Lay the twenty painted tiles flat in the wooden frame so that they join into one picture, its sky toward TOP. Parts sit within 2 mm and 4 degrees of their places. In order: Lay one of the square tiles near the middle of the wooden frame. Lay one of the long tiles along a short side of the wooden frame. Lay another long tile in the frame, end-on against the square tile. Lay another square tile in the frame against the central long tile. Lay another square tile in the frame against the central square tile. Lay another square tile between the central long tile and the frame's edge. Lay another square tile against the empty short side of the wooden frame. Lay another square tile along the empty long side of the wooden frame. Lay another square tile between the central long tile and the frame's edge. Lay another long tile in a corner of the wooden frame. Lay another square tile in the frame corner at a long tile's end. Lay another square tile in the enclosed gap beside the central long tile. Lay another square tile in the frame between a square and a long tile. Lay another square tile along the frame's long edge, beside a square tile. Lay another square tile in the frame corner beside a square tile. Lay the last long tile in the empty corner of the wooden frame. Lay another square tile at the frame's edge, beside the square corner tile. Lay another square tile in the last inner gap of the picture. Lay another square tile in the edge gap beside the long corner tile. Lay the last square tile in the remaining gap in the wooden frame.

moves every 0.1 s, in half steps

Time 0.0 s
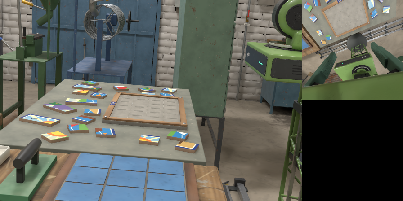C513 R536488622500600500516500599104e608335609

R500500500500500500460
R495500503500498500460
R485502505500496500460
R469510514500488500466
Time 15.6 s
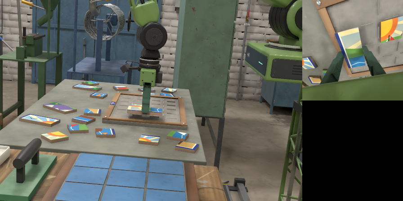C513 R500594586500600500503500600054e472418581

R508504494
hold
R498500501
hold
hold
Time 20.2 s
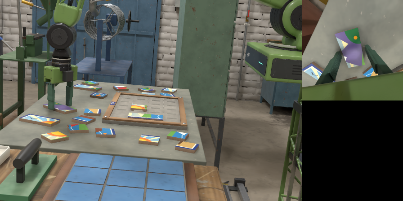C513 R427602605500600500560500580068e464429606

R500510500
hold
hold
hold
R500500500500500500475
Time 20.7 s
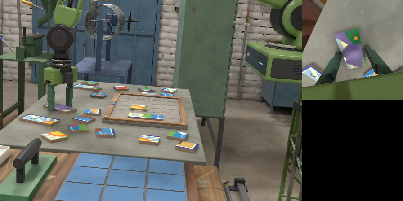C513 R427603605500600500559500580068e464430606

hold
hold
hold
hold
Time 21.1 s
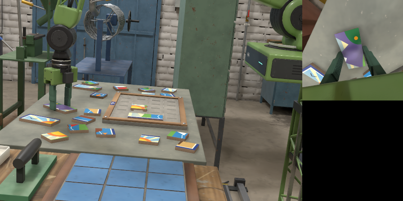C513 R427603605500600500560500580054e464430606

hold
R500494500
R500484500
R503470501500502500500
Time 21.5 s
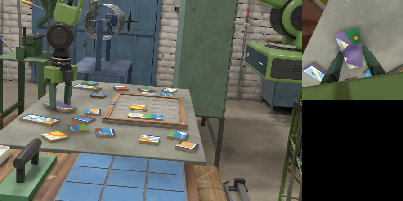C513 R427600605500600500560500580054e464428606

R505458502
R522456509500510500500
R548462522500520500500
R576474535500530500500
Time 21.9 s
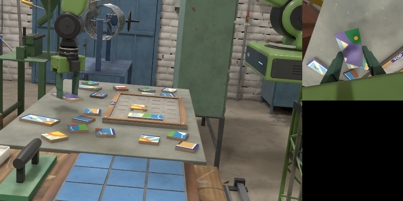C513 R434592609500600500568500573054e469420608

R600488543500540500500
R615498547500546500500
R620500552499548498500
R620498552501548497500
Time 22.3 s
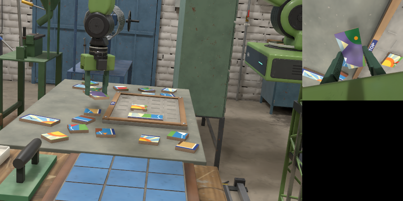C513 R459591620499600500589501546054e473414617

R620500552501548497500
R619504550500546500500
R616506549500546500500
R604508546499542498500
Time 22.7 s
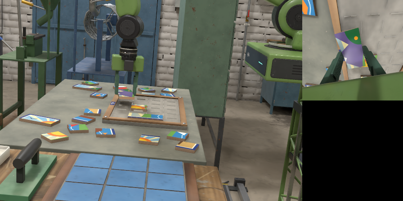C513 R484592631499600500599501512054e475413631

R586510537499534498500
R561512526499524498500
R534510515502514499500
R514506507502506499500
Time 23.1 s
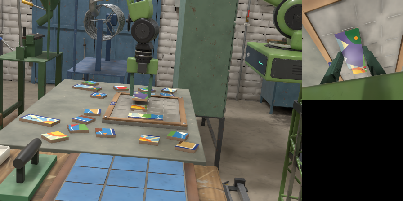C513 R495594636500600500600500497054e475417641

hold
hold
hold
R500508500
R502516499
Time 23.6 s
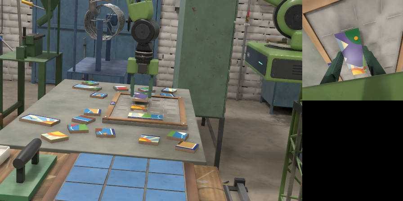C513 R496595636500600500600500496054e474418641

R499520498
R499518498
R500514500
R500510500
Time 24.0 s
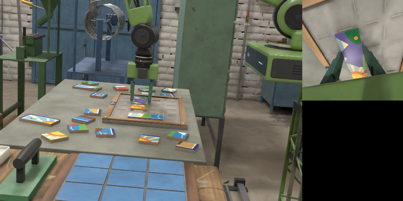C513 R496599636500600500600500496054e471423641

R500504500
hold
hold
R500500500500500500510
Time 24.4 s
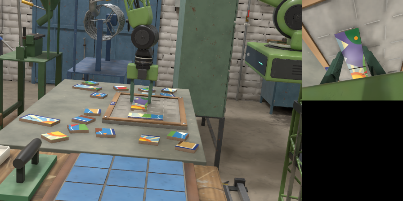C513 R496600636500600500600500496054e471424642

R500500500500500500505
hold
hold
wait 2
R500496500
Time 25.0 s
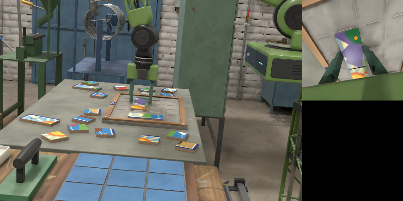C513 R496600636500600500600500496059e471424642

R500486500
R497474499
R491462500
R470460497500498500500
